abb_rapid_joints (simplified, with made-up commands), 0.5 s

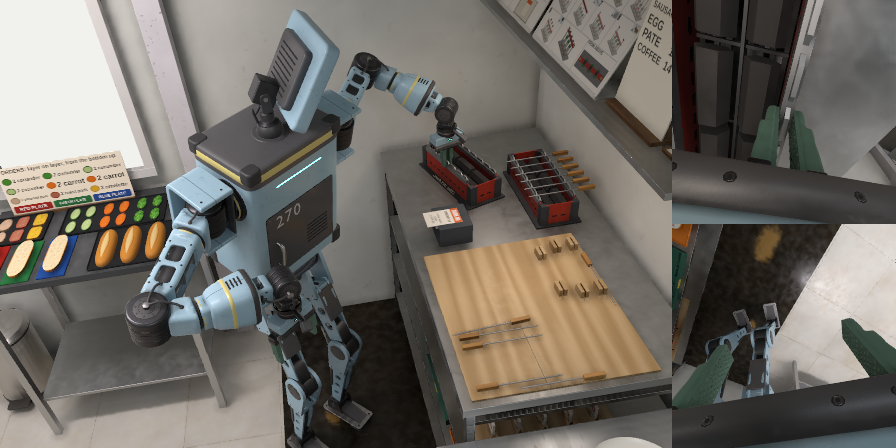R joints 86 67 -91 136 77 -85 70, 298 -269 134, 0 0 -100, 0 -100 0, 110. L joints 82 121 -102 102 93 -63 -46, 110 678 99, -1 0 -100, -43 -90 1, 12. Torso joints 511. Base. Camera 1208 -909 1337, -58 54 -61, 74 67 -12
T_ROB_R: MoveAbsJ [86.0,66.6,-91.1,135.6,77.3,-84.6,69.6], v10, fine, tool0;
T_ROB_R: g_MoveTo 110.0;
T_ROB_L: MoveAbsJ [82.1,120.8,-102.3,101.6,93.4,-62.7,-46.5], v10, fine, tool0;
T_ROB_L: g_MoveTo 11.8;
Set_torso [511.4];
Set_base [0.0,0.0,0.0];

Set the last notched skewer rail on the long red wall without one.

T_ROB_L: MoveAbsJ [82.1,120.1,-103.6,101.1,93.2,-61.4,-46.5], v20, fine, tool0;
T_ROB_L: g_MoveTo 0.0;
Set_base [0.2,0.0,0.0];
